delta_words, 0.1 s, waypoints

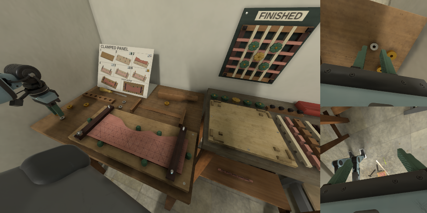R 464 273 -66, 0 100 0, 88 1 -47, 110. L -520 383 387, 1 100 -1, -93 1 36, 32. Base. Head 29 41. Camera 1228, 0 66 75, 100 0 0

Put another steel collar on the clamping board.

R down 1 near 1 L down 10 away 1 tipleft 1 B500500500
